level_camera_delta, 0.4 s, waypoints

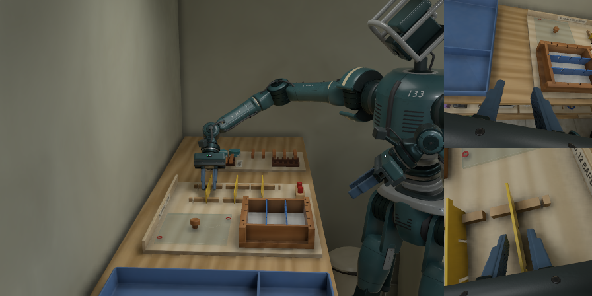R -58 657 1849, -5 80 -59, -100 0 8, 28. L 314 462 1265, -74 65 20, 26 0 97, 40. Base. Camera 702, 0 27 96, 100 2 0

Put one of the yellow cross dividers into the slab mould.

R500500500500500500472 L500500500
